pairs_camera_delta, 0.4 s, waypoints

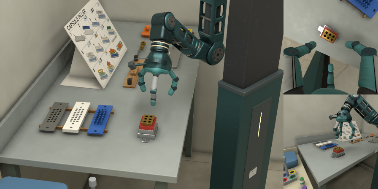R 48 -3 1609, -5 86 51, 18 -50 85, 90, tips 0 -53 152, 46 27 152, -46 27 152. Base. Camera 930, 0 -87 -48

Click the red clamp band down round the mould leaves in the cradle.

done
